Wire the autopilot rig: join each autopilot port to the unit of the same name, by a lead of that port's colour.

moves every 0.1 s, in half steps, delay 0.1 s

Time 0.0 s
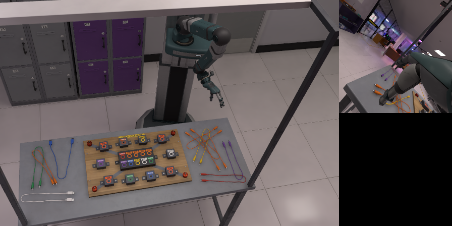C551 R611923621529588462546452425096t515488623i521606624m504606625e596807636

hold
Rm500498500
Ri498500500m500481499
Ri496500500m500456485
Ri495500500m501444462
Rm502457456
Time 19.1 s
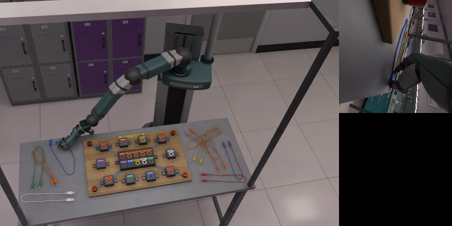C551 R380961552417556509484493401009t513530624i516563625m507545563e481873614

Rt503497501
Rt503496501
hold
hold
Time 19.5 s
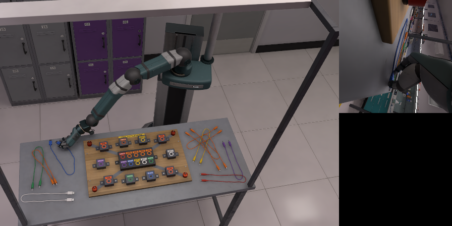C551 R380961552417555509485493401010t513529624i516563625m507545563e481873614

Rt505499500i500499500m500499503
Rt503505500i500496500m499499512
hold
Rt502505500i500495500
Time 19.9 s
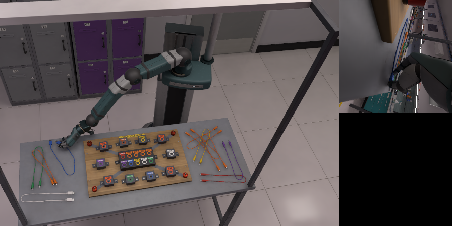C551 R380961552417555509485493401008t513529624i516562626m506543570e481873614

Rt502503499i500497499m500501502
Rt503507498i501493497m500500498
Rt503511497i502489496m500500497
Rt504512497m500500497
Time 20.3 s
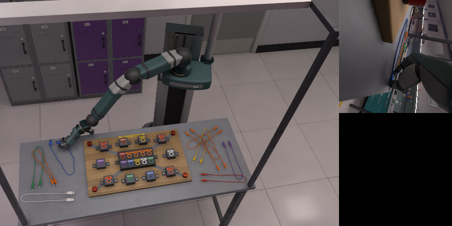C551 R380961552417556509484493401007t513530624i516559625m506544573e481873614

R501502498500500500500t504513496m500500497
Rm500500497
Rm500500497
Rt503512497m500500497
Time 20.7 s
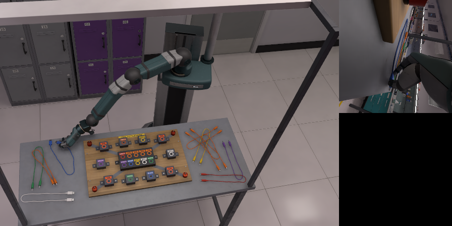C551 R380961552417555509485493401006t513531624i516559625m506544570e481873614

R498500499499504490500
R497496498496508479500m500500497
R497494498494512471500
R497494498493514468500t503508498i501494498m500500497
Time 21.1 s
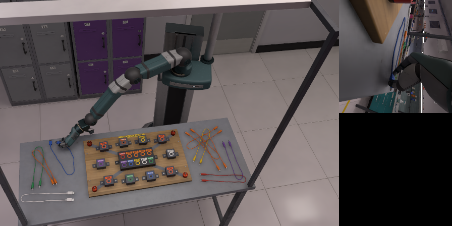C551 R380961552423563511481493402006t513531624i516559625m506544567e481872614

R496494500495514469500t503505499i500497499
R494496499495516469500
R494496499492518470500m500500501
R496496500491518472500
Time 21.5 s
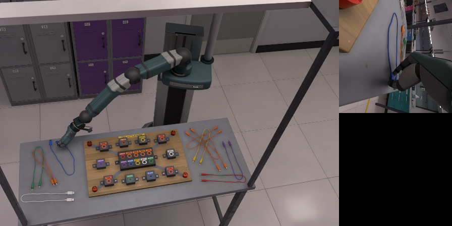C551 R380961552441579515468495405006t513531624i516560625m506544564e480873615

R497498498492520474500
R495498497492520474500
R496498500492516482500
Rt502506499i501494499
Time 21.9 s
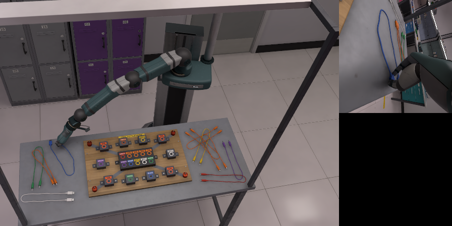C551 R379960552459590517455497411006t514531624i516560625m506544565e480881615

Ri501495499
R501502498500500500500t502505499
Rt501505499
hold
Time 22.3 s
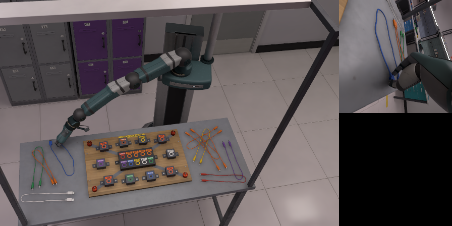C551 R379960552461590517453496412006t514531624i516560625m506544565e480884616

R500500500t502506498i501494498
R503488499501498503500t502509498i501492498m500500499
R504470498500494507500t502508498i501493498m500501498
R507460495503488515500t501505499i500495499m500500499
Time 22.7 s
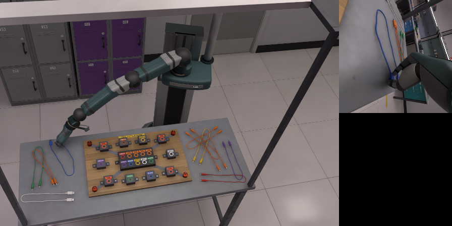C551 R379959552460590517454496411006t514531624i516560625m506544565e480882616

R511464493506482522500t501505499
R515470490507478527500m500500501
R515474490508478530500
R514474492509480533500
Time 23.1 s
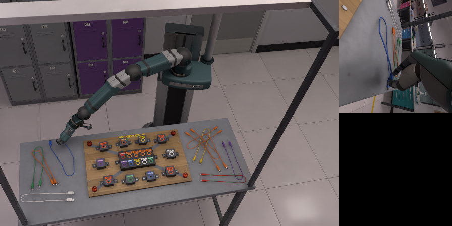C551 R381951550443581514467493406007t514531624i516560626m506544564e481866614

R512474491509480533500
R513474489509482533500
R513474489509482533500
R512474491509484533500
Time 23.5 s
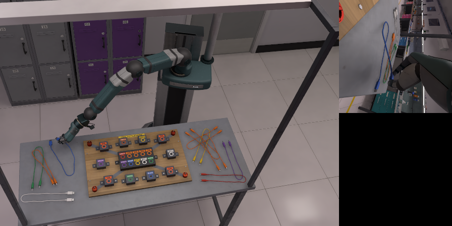C551 R383945548424564509482492402007t514531624i516560626m506545565e483858613

R513472489510484534500
R514468487509486536500
R516462484508486535500
R520456482507488536500
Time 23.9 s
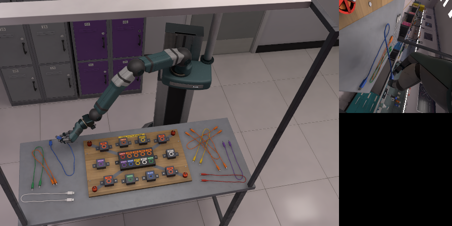C551 R386938545410542503495496400007t514531624i516560626m506545565e485854612

R520448477507488536500
R523436472505488535500
R530424464503490534500
R531418463499490537500
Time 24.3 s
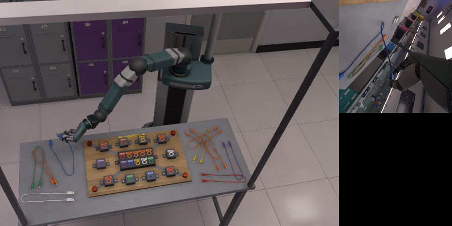C551 R390925539402518496504500400007t514531624i516560626m506545565e487850610

R529420466499492537500
R523424469498494538500t500506498i501494498
R519430476498496538500
R514438480498498538500
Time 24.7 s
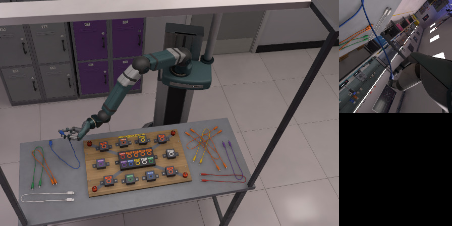C551 R396907532401491491509501400006t513531624i516560625m506545565e491845608

R510442483497500540500t501506499i501495499
R508446486496502539500t501507499
R507446488497504537500t501506499
R506440490498506538500
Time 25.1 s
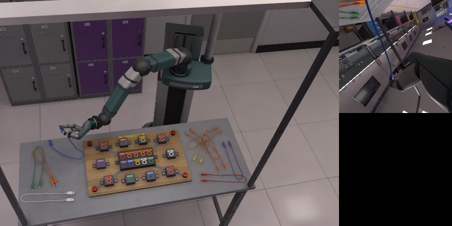C551 R398894529407464492508501400006t513531624i516560626m506545565e492847606

R504432489497508540500
R503424488497510537500
R502412489498510536500
R501400494498510531500
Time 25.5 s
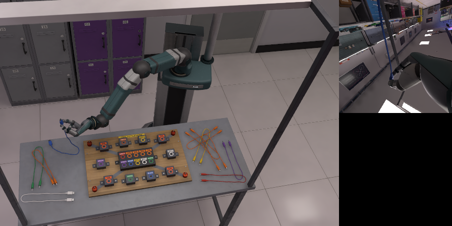C551 R399878527420440498502501400006t513531624i516560626m506545565e492850605

R499396497499510525500
R498396499501508519500
R498394499501508514500
R500394500501506510500
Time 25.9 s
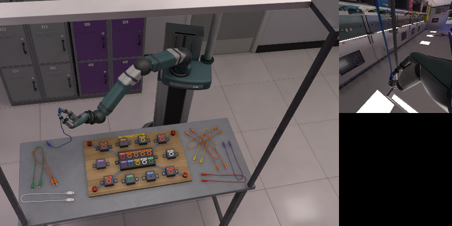C551 R400856526431427504494500400006t513531624i516560626m506545565e493845606

R501392498499502506500
R501394498
R500400500500500500500
R500418500
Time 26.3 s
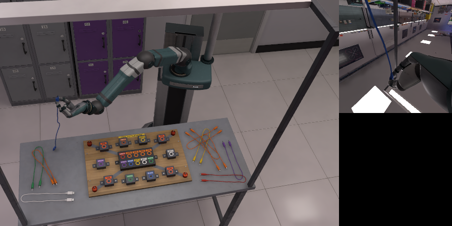C551 R400833526434425505493500400006t513531624i516560626m506545565e496835609

R500442500
R501468498
hold
hold
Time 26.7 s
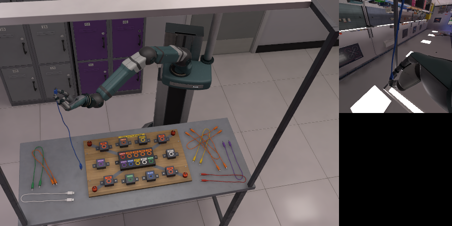C551 R400822526434425505492500400006t513531624i516560626m506545565e499829611

hold
R500500500
hold
hold
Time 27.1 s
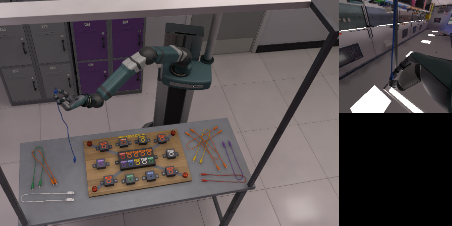C551 R400823526434425505492500400006t513531624i516560626m506545565e499829611

hold
hold
hold
hold
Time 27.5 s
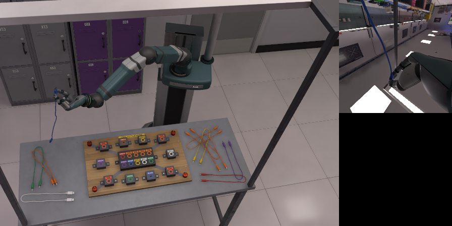C551 R400822526434425505492500400006t513531624i516560626m506545565e499829611

hold
hold
hold
hold
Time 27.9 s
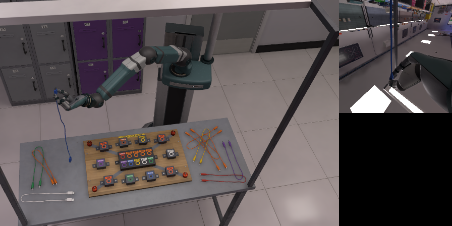C551 R400822526434425505492500400006t513531624i516560626m506545565e499829611

hold
hold
hold
hold
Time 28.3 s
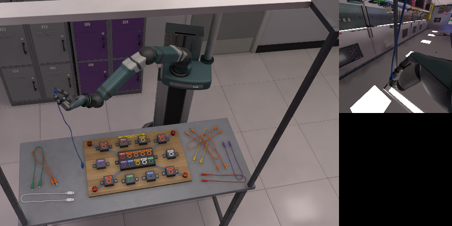C551 R400822526434425505492500400006t513531624i516560626m506545565e499829611

hold
Rt502505499i500495498
hold
hold
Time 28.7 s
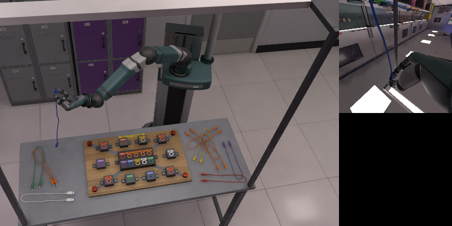C551 R400822526434425505492500400006t513531624i516560625m506545565e499829611

hold
hold
hold
hold
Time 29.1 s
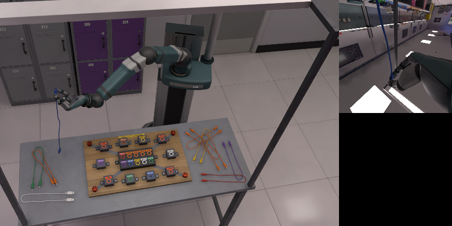C551 R400822526434425505492500400007t514531624i516560625m506545565e499829611

hold
hold
hold
hold
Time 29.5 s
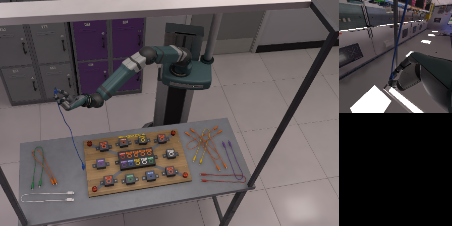C551 R400822526434425505492500400007t514531624i516560625m506545565e499829611

hold
hold
hold
R500504488
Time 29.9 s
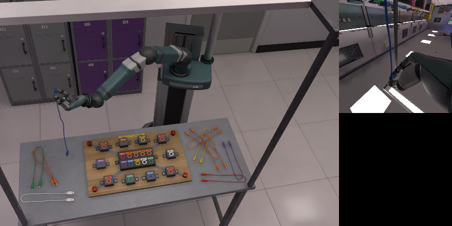C551 R400822526434425505492500400007t514531624i516560625m506545565e499829611

R501508475500498500500
R502510469499496497500
R502508469499494497500
R503506471499496497500
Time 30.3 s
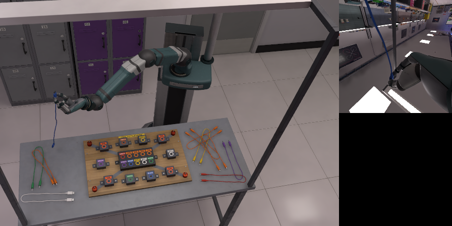C551 R400824521434425504495500400007t514531624i516560625m506545565e498833609

R504508470501496498500t500506499
R503510467502496497500
R503510467500494496500
R502508469
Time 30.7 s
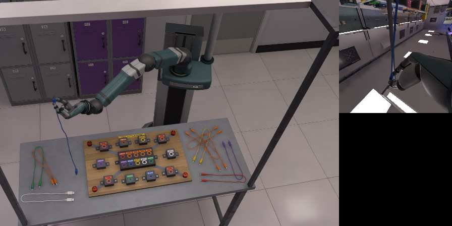C551 R400826515432427501498501400006t513531625i516560625m506545565e498838606

R502508469501496498500
R502508469501496498500
R504512470500494496500
R507524469500492493500
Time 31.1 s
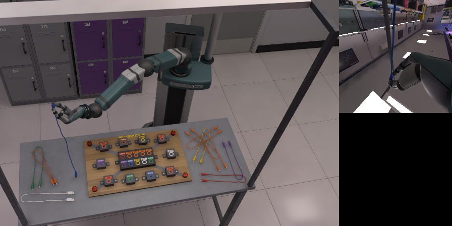C551 R400828509431428499501500400006t513531625i516560625m506545565e497844603

R510536471501492491500
R511552477502490485500
R517560482502488480500
R532560484503486474500
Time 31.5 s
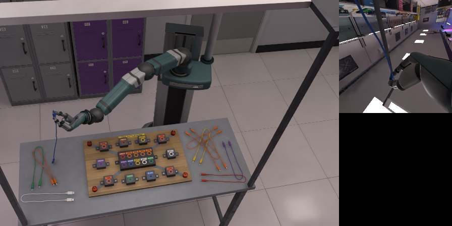C551 R402837503425434494507500400006t513531625i516560625m506545565e498848600

R549554484507484469500
R559548486508482467500t501507498
R562544485507484465500t501508497i501494498m500500499
R563544484508484463500t501510497i501492498
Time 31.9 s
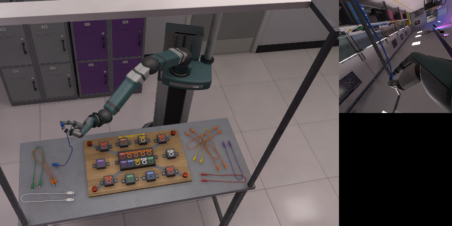C551 R412849499414453482519502402006t513531624i516560625m506545565e503838601

R562542485510486464500t501510497i501491497m500500498
R562540485510486464500t502511497i502489497
R559538486510488464500t502513496i502488496
R555538486508490463500
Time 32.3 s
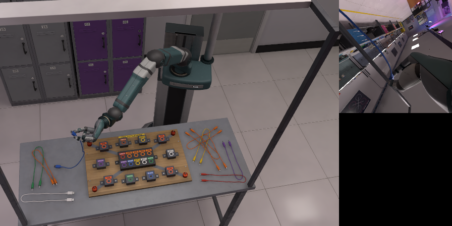C551 R425859496407478470530501405005t513531624i516559625m506545563e509827603

R551534488508492463500
R549532492509494461500t502510497i501491497
R546528492509494461500t503511497i502489496
R542526495507496460500t502510497i501491497
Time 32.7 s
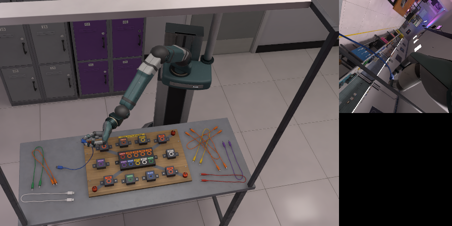C551 R435867493407506464536498407005t512532624i516559625m506545563e515821605

R540526495507498460500t502509498i501492498
R537524496507500460500t502508498i501494498
R536522498509502461500t502506498i501495498
R533522499509504461500t502505499m500500501
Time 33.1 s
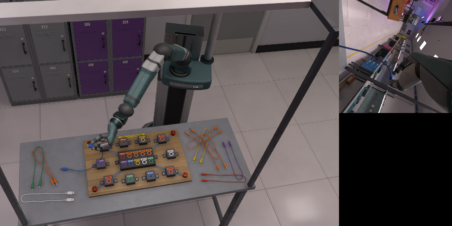C551 R444874493412533465534493406005t513532624i516559625m506545563e518817606

R533520499508506463500i500495499
R534522497508506463500t501505499m500500502
R533522496509508461500
R533524496511510462500
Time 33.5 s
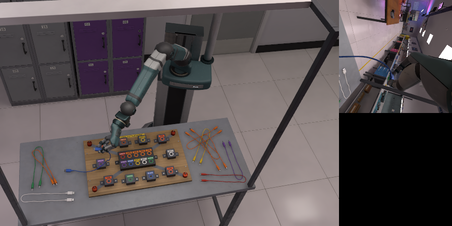C551 R451879493424558472528490405006t513531624i516560626m506545564e520816607

R532526498510512464500
R532526500507514465500
R532526500507516465500
R531526502507518465500
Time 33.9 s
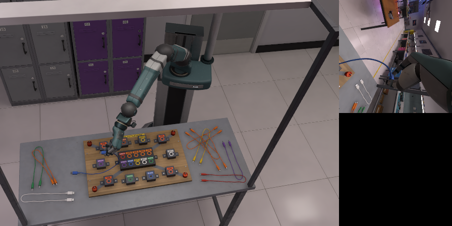C551 R458886493440578482516490402006t513531624i516560626m506545565e521817605

R529528503504520465500
R526530506500522468500
R526530511499524469500
R524530514497524470500
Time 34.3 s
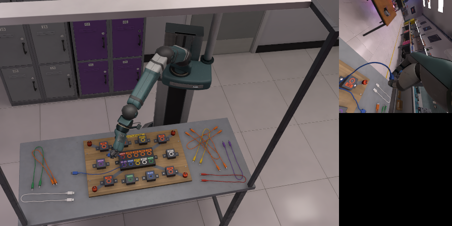C551 R465892494459591492499490400006t513531624i516560626m506545565e521819603

R523530516496526472500
R520530517493526473500
R519530518490528473500
R518532520489528475500
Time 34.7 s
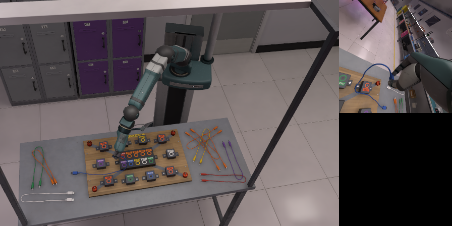C551 R470899498477597494478489403006t513531624i516560626m506545565e521819603

R516532523489528475500
R515530525486528476500
R514530527485528478500
R514530527483528478500
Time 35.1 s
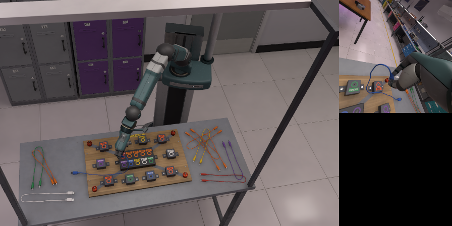C551 R474906502493599488456486411006t513531624i516560626m506545565e522816605

R514532527483528478500
R514530527485526478500
R514532527485526478500
R516532528484526477500
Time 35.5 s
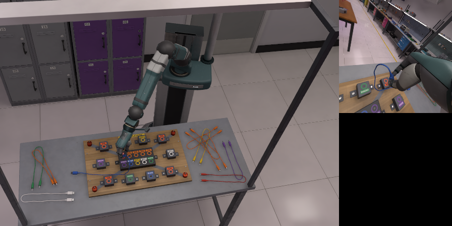C551 R477912508505597476437485424006t513531624i516560626m506545565e523814607

R516532528484526477500
R516532528484526477500
R514534527484526477500
R516534528482526476500
